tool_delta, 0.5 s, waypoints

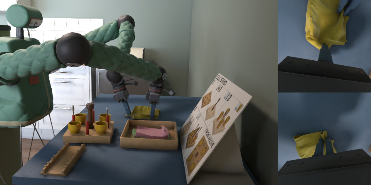R 73 404 1287, -10 99 1, -10 0 -99, 9. L -48 403 1327, 34 94 -3, -10 0 -99, 0. Base. Camera 419, 0 22 98, 100 -2 0

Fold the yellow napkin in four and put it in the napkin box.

R502503494499500500496 L499500503500501500500 B500500500
